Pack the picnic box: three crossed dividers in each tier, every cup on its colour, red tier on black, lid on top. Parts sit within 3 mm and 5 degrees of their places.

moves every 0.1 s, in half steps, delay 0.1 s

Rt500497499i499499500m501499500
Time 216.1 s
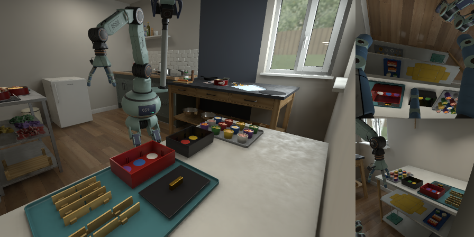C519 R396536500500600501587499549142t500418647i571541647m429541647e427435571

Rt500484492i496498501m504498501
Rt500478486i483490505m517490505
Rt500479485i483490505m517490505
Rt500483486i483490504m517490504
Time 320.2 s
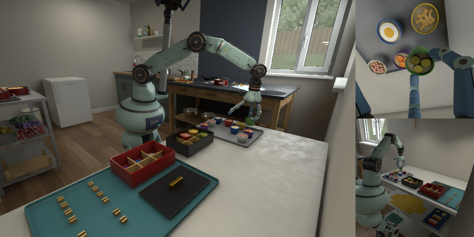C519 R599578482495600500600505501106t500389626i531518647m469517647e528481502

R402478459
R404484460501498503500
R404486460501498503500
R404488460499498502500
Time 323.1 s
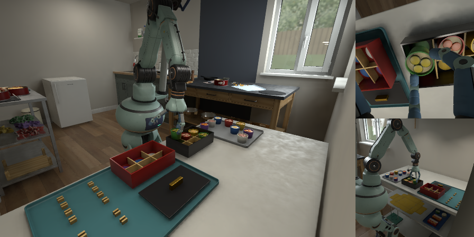C519 R498581438491600499599510509106t500389626i531518647m469517647e480448483

R499532502
R500528500
R500526500
R500520500
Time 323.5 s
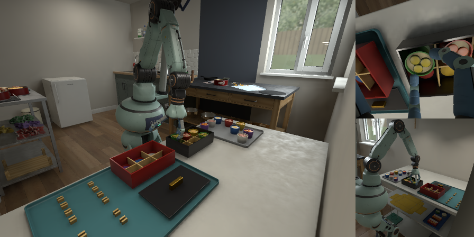C519 R498588438491600499599509508106t500389626i531518647m469517647e482451479

R500516500
R500508500
hold
hold
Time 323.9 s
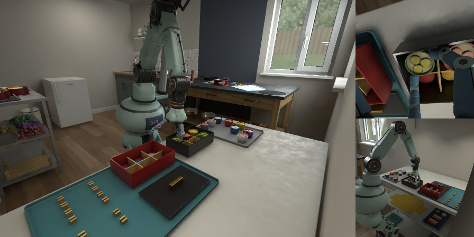C519 R498591438491600499599509508106t500389626i531518647m469517647e483453477

Ri504502500m496502500
Ri506503500m494503500
Ri506504500m494504500
hold
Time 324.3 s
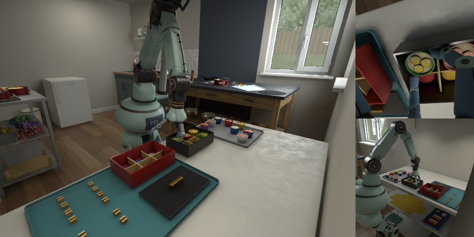C519 R498591438491600499599509508112t500389626i535520647m465519647e483453477

Ri501500500m500501500
Ri499499500
hold
Ri499499499m501500499
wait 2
R500480500
R505460504500498500500
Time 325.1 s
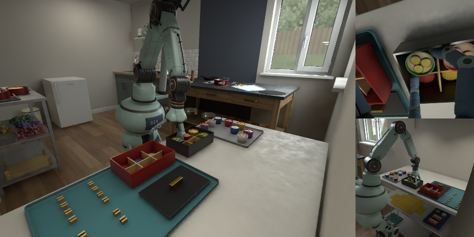C519 R498591438491600499599509508113t500389626i535520646m464521646e483453477

R526458524500490500500
R553468543500480500500
R573478560500470500500
R587486569501464498500
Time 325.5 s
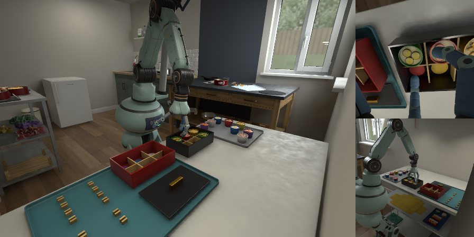C519 R503583443491600498598509516113t500389626i536520646m464521646e483448484

R590492572503460499500
R589494574503454499500
R591496575503450499500
R591498575504450497500
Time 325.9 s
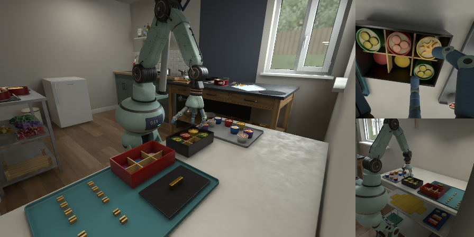C519 R522581459492600496589509545113t500389626i536520646m464521646e489447493

R591500575504448497500
R590500572502448496500
R589500574501448498500
R591502575503448499500
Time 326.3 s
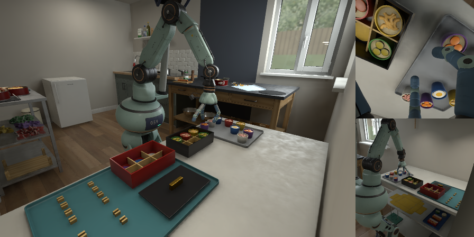C519 R542580475495600494564508576113t500389626i536520646m464521646e497449500

R590504572504450497500
R588506571504452497500
R590508572503454499500
R588510571503458499500
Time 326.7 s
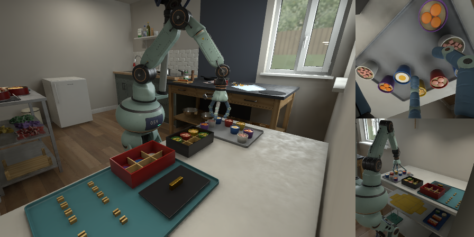C519 R562581491498600494531506595113t500389626i536520646m464521646e507453506

R578514564503466499500
R565516554501474498500
R546520538501482498500
R527522522501490498500
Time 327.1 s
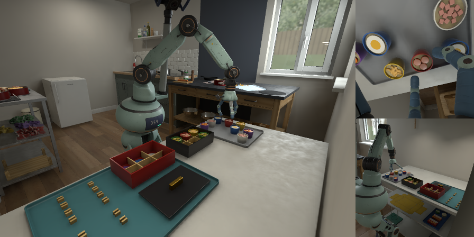C519 R579584506499600495504505600113t500389626i536520646m464521646e517461513

R514514509501496498500
R504504502
hold
R498500499500500500500
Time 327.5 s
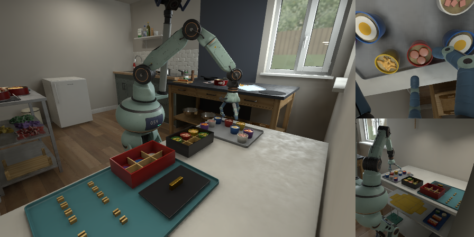C519 R583587509500600495499505600113t500389626i536520646m464521646e520465514

R499502497
R496512494
R495522493
R495528496
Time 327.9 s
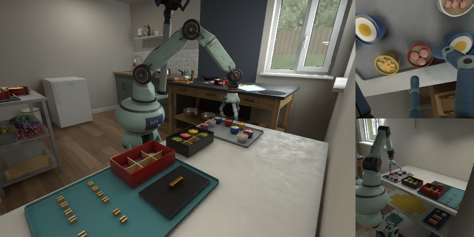C519 R582588509500600495499505600113t500389626i536520646m464521646e520465514

R496528498
R500518500
hold
R499500502
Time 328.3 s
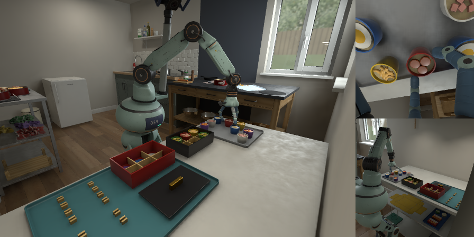C519 R582593508500600495499505600113t500389626i536520646m464521646e522468513

hold
Ri495497500m505497500
hold
Ri495497500m505497500
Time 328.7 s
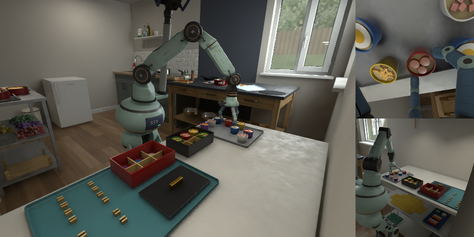C519 R582593508500600495499505600112t500389626i535520646m465520646e522468513

Ri495497500m505497500
Ri494498500m505498500
Ri493499500m506498500
Ri492500500m507499500
Ri490500499m509499499
Ri490501498m511499498
hold
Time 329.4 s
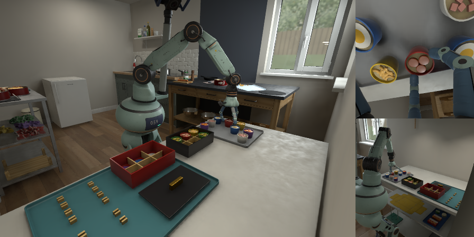C519 R582593508500600495499505600106t500389626i531517648m468517648e522468513

hold
R500482500
R499460497
R487446485
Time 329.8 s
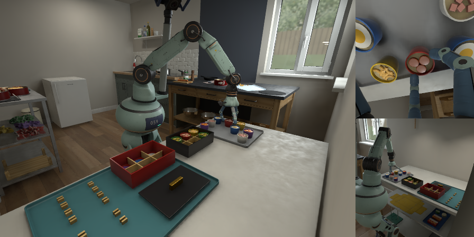C519 R582592508499600495499505600106t500389626i531519648m468518648e521467513

R473442469500498500500
R456450448
R443464430499498502500
R437476423
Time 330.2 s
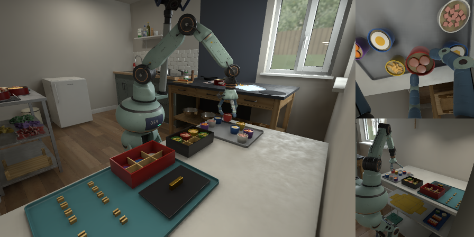C519 R576580501500600495498505600107t500389626i531519648m468518648e513458511

R434480421
R434484421497498501500
R432488420
R434490421497498501500
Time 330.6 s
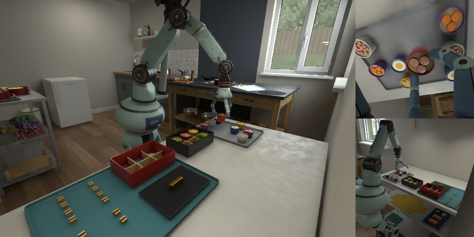C519 R562576484500600495497505600107t500389626i531519648m468518648e503451504

R434490420
R433492419497498501500
R432492420
R432494420497498501500
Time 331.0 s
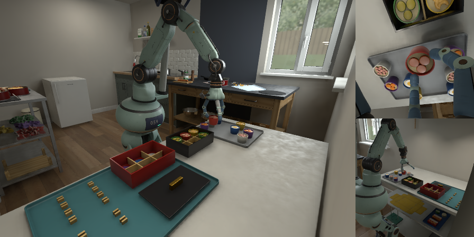C519 R547574466500600494496506600107t500389626i531519648m468518648e495448498

R434496420
R434498421499498502500
R434500421499496502500
R432502420
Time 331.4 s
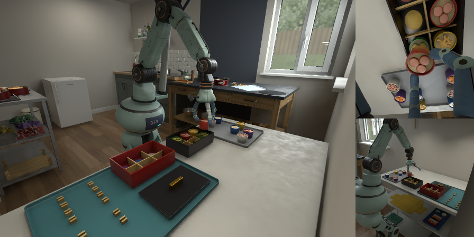C519 R533573448500600493494507600107t500389626i531519648m468518648e488447492

R434504421
R439506428497500501500
R447510439
R462514455498498499500
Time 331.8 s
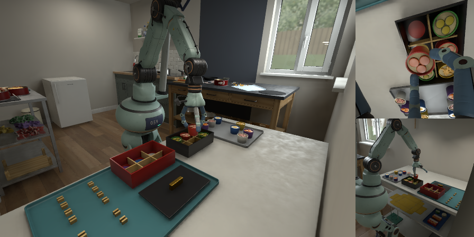C519 R519574431500600493493507600107t500389626i531519648m468518648e483449484

R475518470
R489512486
hold
hold
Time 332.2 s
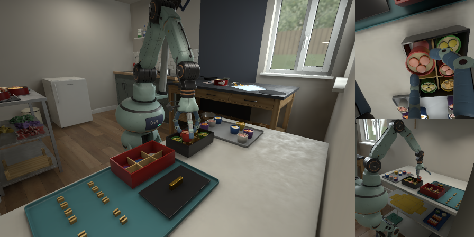C519 R513577424501600493492507599107t500389626i531519648m468518648e482451480

hold
R501510503498500499500
R503520504496502498500
R503526504
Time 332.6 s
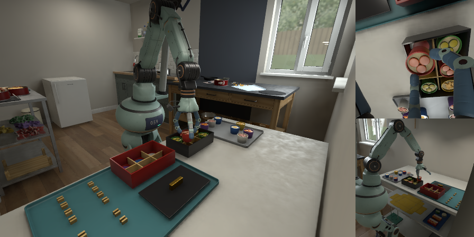C519 R513578424501600492492508599107t500389626i531519648m468518648e482451480

R501530503
R500534500
R500534500
R500530500
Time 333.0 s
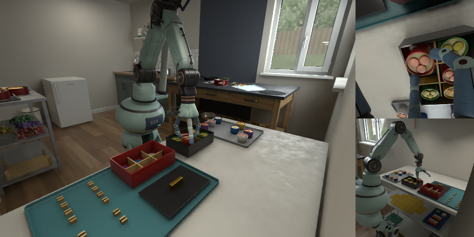C519 R513584424501600491493509599107t500389626i531519648m468518648e484454477

R500524500
R500520500
R500516500
R500508500
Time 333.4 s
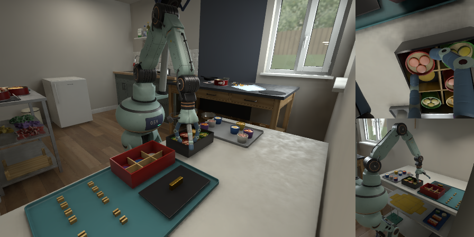C519 R513590424501600491493509599107t500389626i531519648m468518648e486457474

hold
hold
Ri504503500m496503500
Ri506503500m494503500
Ri506504500m494504500
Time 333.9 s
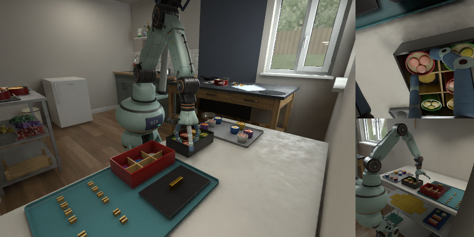C519 R513591424502600491493509599108t500389626i532520648m468518648e487458474

Ri504502500m496502500
Ri501500500m500500499
Ri499498499
hold
Rm501500500
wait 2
R499482502
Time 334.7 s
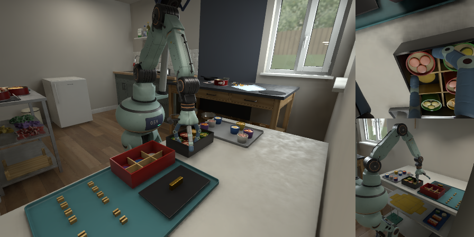C519 R513591424502600491493509599113t500389626i536521647m464521647e487458474

R503464504
R522460519
R544466537
R564476551
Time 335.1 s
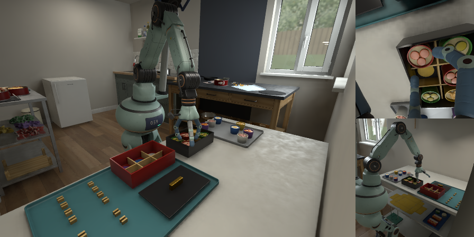C519 R515585426502600491493509599113t500389626i536521647m464521647e486454477

R577486562503498499500
R580490565
R580492565
R580496565502500501500
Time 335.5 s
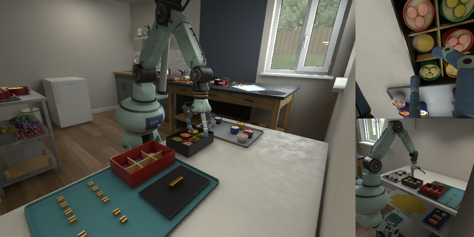C519 R530581439502600491492509599113t500389626i536521647m464521647e491452485

R580498565
R580498565503500499500
R580498565503500499500
R580500565
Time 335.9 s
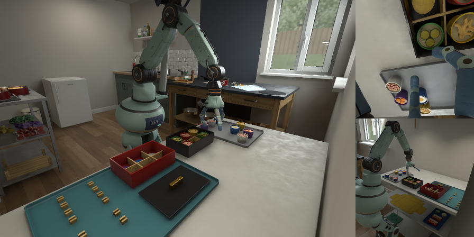C519 R548580453501600492492508599113t500389626i536521647m464521647e498454491

R579502567503500499500
R578502564
R578504564503500499500
R578504564
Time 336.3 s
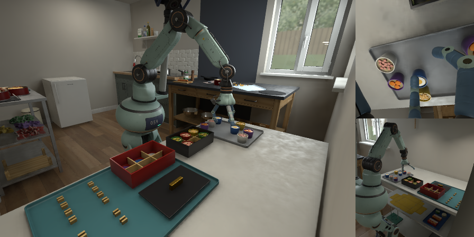C519 R565580468501600493493507599113t500389626i536521647m464521647e507457497

R580506565502500501500
R580508565
R576510563503498499500
R570512558
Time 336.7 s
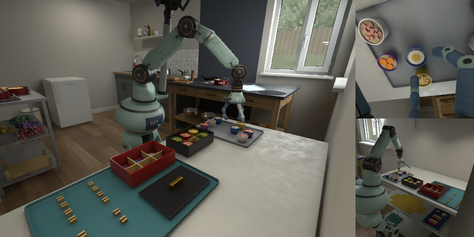C519 R582582483500600494493506600113t500389626i536521647m464521647e516465503

R561516549
R542520533
R525522521
R511514510
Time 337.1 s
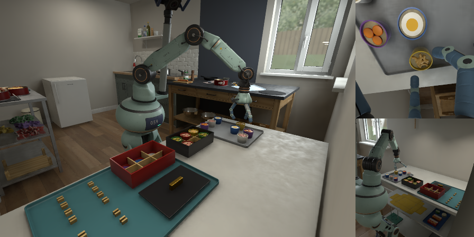C519 R595585494500600495492505600113t500389626i536521647m464521647e524473508

hold
hold
hold
hold
R502512501502502501500
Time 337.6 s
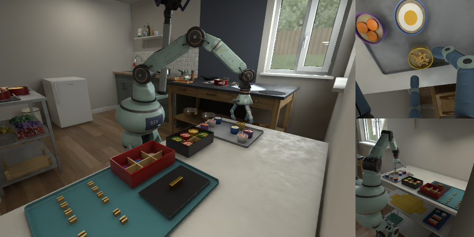C519 R596587495500600495492505600113t500389626i536521647m464521647e526474508

R504524502
R504530502
R499528502
R500518500
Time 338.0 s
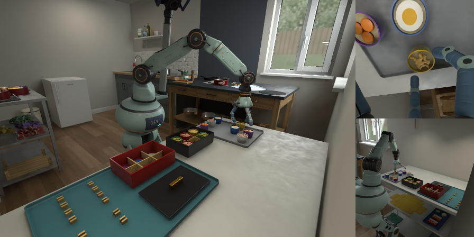C519 R597591495500600496493504600113t500389626i536521647m464521647e527477508

hold
hold
hold
Ri494497500m506497500
hold
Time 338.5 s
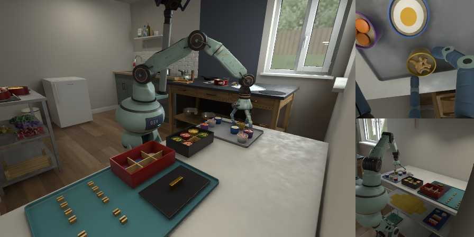C519 R597593495500600496493504600113t500389626i535521647m464520647e528479508

Ri495497500m505497500
Ri494496499m507496499
Ri493497499m508496499
Ri492497499m509497498
Ri490499498m510499498
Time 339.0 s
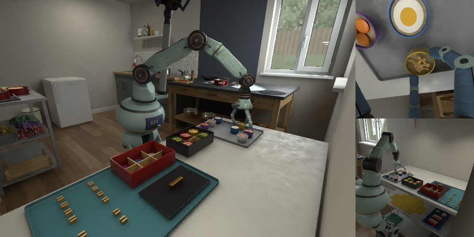C519 R597593495500600496493504600107t500389626i532517647m468517647e528479508

Ri489500498m511500498
Ri488501498m511501498
hold
hold
R499480502
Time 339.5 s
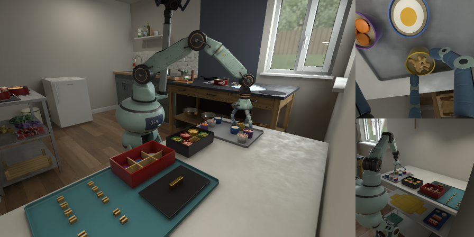C519 R597593495500600496493504600106t500389626i531518647m469518647e528479508

R498460499
R490442493
R477436482
R456442463499500502500
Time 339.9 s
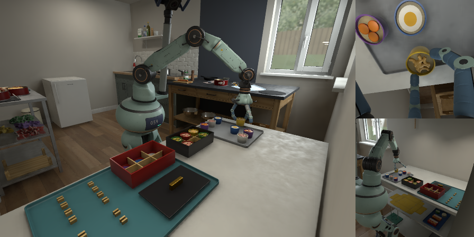C519 R595584494500600496492504600107t500389626i531519647m469518647e525474508

R435452446
R425466439
R421476438498500499500
R421482438
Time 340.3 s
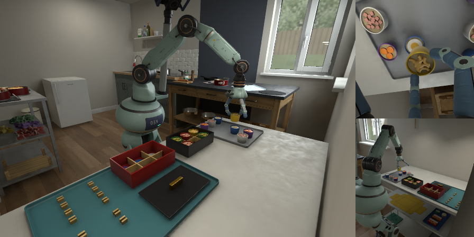C519 R581575482500600495493505600107t500389626i531519647m469518647e515462504

R419486437497500501500
R419490437
R420492435
R420496435497500501500
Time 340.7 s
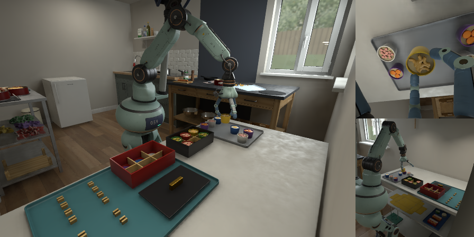C519 R564572468500600494493506600107t500389626i531519647m469518647e504454499

R418498436
R419500437
R419502437
R421504438497500501500
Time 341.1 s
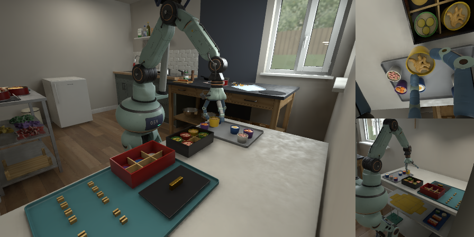C519 R546572454501600493493507599107t500389626i531519647m469518647e495450494

R423506438
R428510443
R438514450
R456518463497500501500
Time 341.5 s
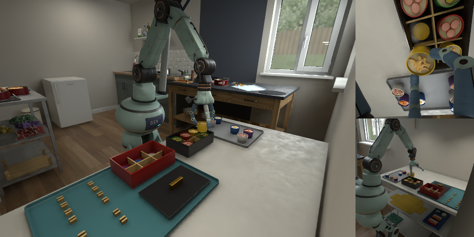C519 R530574441501600493493508599107t500389626i531519647m469518647e488448489

R471520477
R487514489
R496504498499500502500
hold
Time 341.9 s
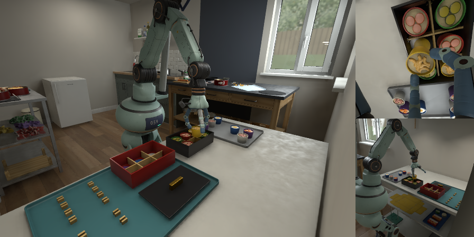C519 R525577436500600492492508599107t500389626i531519647m469518647e487450486

hold
R499510502501500498500
R498520504
R499528502499500497500
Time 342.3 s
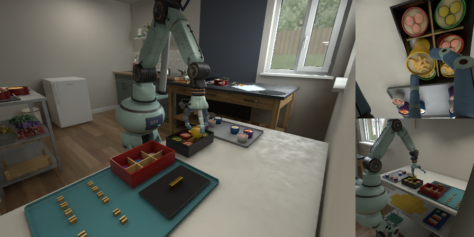C519 R524578437501600492492508599107t500389626i531519647m469518647e487450485

R499530502
R499532502
R500532500
R500530500
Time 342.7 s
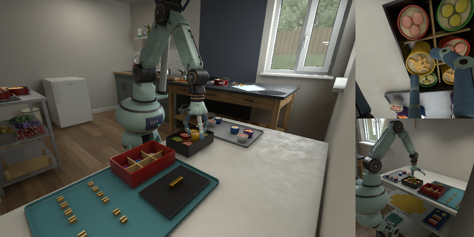C519 R524585437502600491492509599107t500389626i531519647m469518647e489453483

R500524500
R499520502
R500516500
R500510500
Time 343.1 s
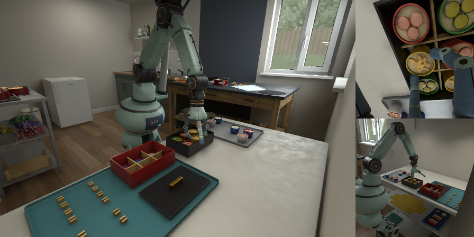C519 R524590437502600491492509599107t500389626i531519647m469518647e491456480

hold
hold
Ri504503500m496502500
Ri506503500m494503500
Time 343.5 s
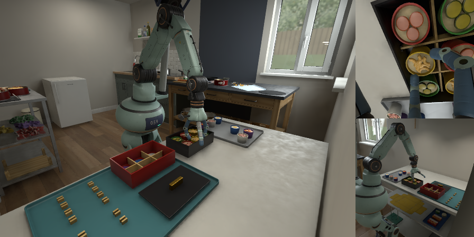C519 R524591437502600491492509599107t500389626i532519647m469518647e492457479

Ri506504500m494504500
Ri504502500
Ri500500499m499500500
Rm501499500
Ri499499500
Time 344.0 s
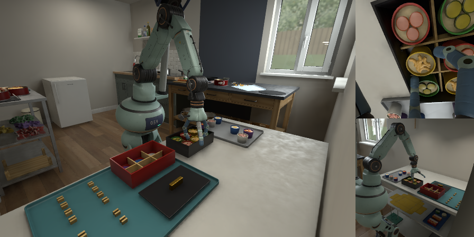C519 R524591437502600491492509599115t500389626i536522647m463521647e492457479

Rm501500499
Ri500499500m501500499
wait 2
R500486500
R500472500
R500464500
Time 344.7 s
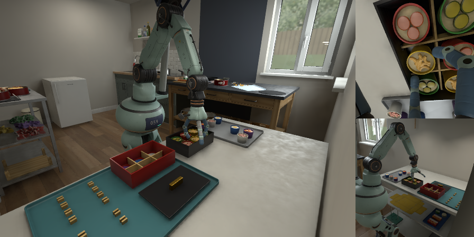C519 R524589437502600491492509599113t500389626i536521647m464521646e491456480

R500464500
R500478500
hold
hold
